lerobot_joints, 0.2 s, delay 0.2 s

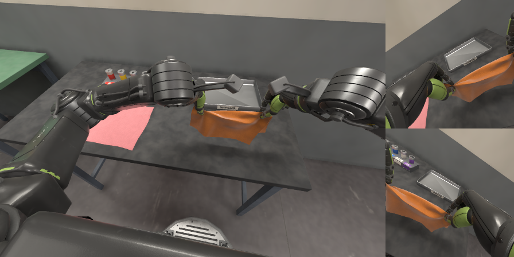R joints 75 54 -62 132 -124 84 -109, 440 -143 209, 10 18 -98, 99 7 11, 0, tips 16 39 124, 17 54 125, 6 45 64, -10 42 57, -22 42 52. L joints 72 27 -62 129 42 -109 87, 426 42 208, 13 -16 -98, -99 -8 -11, 0, tips 15 -38 124, 17 -53 125, 6 -45 64, -10 -43 57, -22 -41 52. Torso joints 428. Base. Head 10 52. Camera 89 12 541, 61 10 -79, 17 -99 0
{"right_j1.pos": 74.9, "right_j2.pos": 54.0, "right_j3.pos": -61.6, "right_j4.pos": 131.6, "right_j5.pos": -123.7, "right_j6.pos": 83.7, "right_j7.pos": -109.3, "right_grip.pos": 0, "right_thumb_x.pos": 15.5, "right_thumb_y.pos": 39.4, "right_thumb_z.pos": 124.0, "right_index_x.pos": 16.6, "right_index_y.pos": 53.6, "right_index_z.pos": 124.8, "right_middle_x.pos": 6.5, "right_middle_y.pos": 44.9, "right_middle_z.pos": 64.0, "right_ring_x.pos": -9.9, "right_ring_y.pos": 42.3, "right_ring_z.pos": 56.9, "right_little_x.pos": -22.1, "right_little_y.pos": 41.7, "right_little_z.pos": 51.8, "left_j1.pos": 72.4, "left_j2.pos": 26.6, "left_j3.pos": -61.7, "left_j4.pos": 129.1, "left_j5.pos": 42.4, "left_j6.pos": -109.0, "left_j7.pos": 87.1, "left_grip.pos": 0, "left_thumb_x.pos": 15.3, "left_thumb_y.pos": -37.9, "left_thumb_z.pos": 123.9, "left_index_x.pos": 16.7, "left_index_y.pos": -53.1, "left_index_z.pos": 124.5, "left_middle_x.pos": 6.4, "left_middle_y.pos": -44.9, "left_middle_z.pos": 64.4, "left_ring_x.pos": -10.1, "left_ring_y.pos": -42.9, "left_ring_z.pos": 57.1, "left_little_x.pos": -21.5, "left_little_y.pos": -41.0, "left_little_z.pos": 51.9, "t1.pos": 428.3, "forward.pos": 0.0, "left.pos": 0.0, "turn_left.pos": 0.0, "pan.pos": 9.6, "tilt.pos": 52.0}

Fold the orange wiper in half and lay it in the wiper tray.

{"right_j1.pos": 74.9, "right_j2.pos": 54.0, "right_j3.pos": -61.5, "right_j4.pos": 131.9, "right_j5.pos": -123.7, "right_j6.pos": 83.7, "right_j7.pos": -109.2, "right_grip.pos": 0, "right_thumb_x.pos": 15.9, "right_thumb_y.pos": 45.6, "right_thumb_z.pos": 121.8, "right_index_x.pos": 16.9, "right_index_y.pos": 48.4, "right_index_z.pos": 123.4, "right_middle_x.pos": 6.5, "right_middle_y.pos": 44.8, "right_middle_z.pos": 64.0, "right_ring_x.pos": -10.0, "right_ring_y.pos": 42.2, "right_ring_z.pos": 56.8, "right_little_x.pos": -21.2, "right_little_y.pos": 40.9, "right_little_z.pos": 51.7, "left_j1.pos": 72.4, "left_j2.pos": 26.6, "left_j3.pos": -61.7, "left_j4.pos": 129.3, "left_j5.pos": 42.4, "left_j6.pos": -109.2, "left_j7.pos": 87.3, "left_grip.pos": 0, "left_thumb_x.pos": 16.2, "left_thumb_y.pos": -44.0, "left_thumb_z.pos": 121.9, "left_index_x.pos": 17.6, "left_index_y.pos": -47.7, "left_index_z.pos": 122.5, "left_middle_x.pos": 6.4, "left_middle_y.pos": -44.9, "left_middle_z.pos": 64.5, "left_ring_x.pos": -10.2, "left_ring_y.pos": -43.0, "left_ring_z.pos": 57.0, "left_little_x.pos": -21.1, "left_little_y.pos": -41.0, "left_little_z.pos": 52.0, "t1.pos": 428.3, "forward.pos": -11.2, "left.pos": 0.0, "turn_left.pos": -0.1, "pan.pos": 9.6, "tilt.pos": 52.0}
